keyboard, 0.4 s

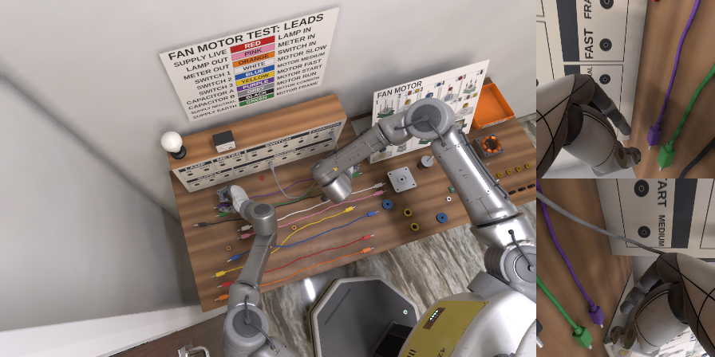R 308 1141 461, 71 67 23, -31 0 95, 10, tips 16 32 134, 17 69 135, 7 47 80, -11 43 71. L -174 1140 308, -73 67 -10, 13 -1 -99, 9, tips 16 -32 135, 16 -68 135, 7 -47 80, -11 -44 71. Base. Camera 1187, -1 94 33, 100 1 0

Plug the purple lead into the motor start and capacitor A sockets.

R> a1 f8 w1 k1 q1 x1 L> d1 f7 w4 i1 q2 l1 x1
